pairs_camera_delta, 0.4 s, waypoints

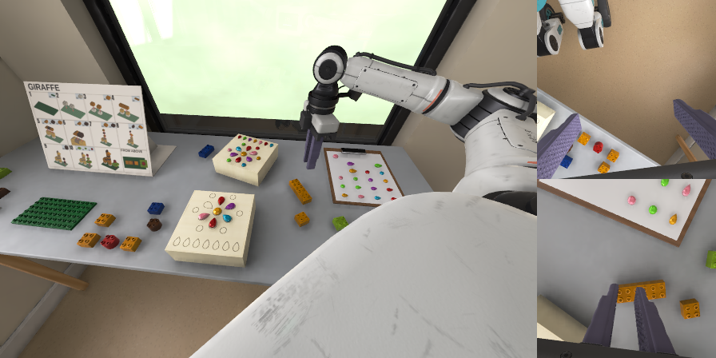R 127 -54 554, 0 70 72, 14 71 -69, 23. L -397 146 97, 0 70 72, -80 44 -42, 128. Base. Head -37 46. Camera 469, 0 -70 -72

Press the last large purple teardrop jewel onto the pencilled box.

R: position x=+122 y=-32 z=+66 rotation rx=+0.3 ry=+6.2 rz=+6.2 | L: position x=+0 y=+0 z=+0 | base forward=+0 left=+0 turn_left=+0.0 | head pan=+0.1 tilt=+0.0
